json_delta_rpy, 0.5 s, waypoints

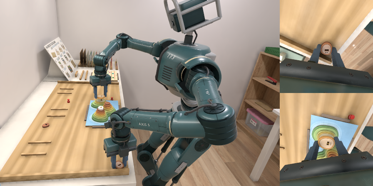R 448 -126 84, 0 0 -100, -91 -42 0, 47. L 358 343 21, 0 0 -100, -95 -30 0, 33. Base. Camera 404 874 574, -17 -89 -42, -99 14 9

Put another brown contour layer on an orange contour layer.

{"right": {"position": {"x": 0.8, "y": -0.3, "z": -20.7}, "grip": 0.53}, "left": {"position": {"x": 0.1, "y": 0.0, "z": -0.5}, "grip": 0.19}, "base": {"forward": 0.0, "left": 0.1, "turn_left": 0.0}}
